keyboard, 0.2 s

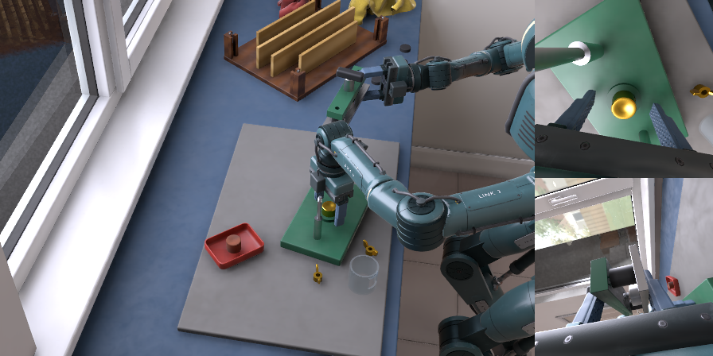R 212 1089 1460, -97 0 -23, 0 100 0, 52. L 149 1244 1215, 1 100 1, 45 0 -89, 80. Base. Camera 1305, 1 69 72, 100 -1 0

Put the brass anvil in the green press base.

R> x40 L> r1
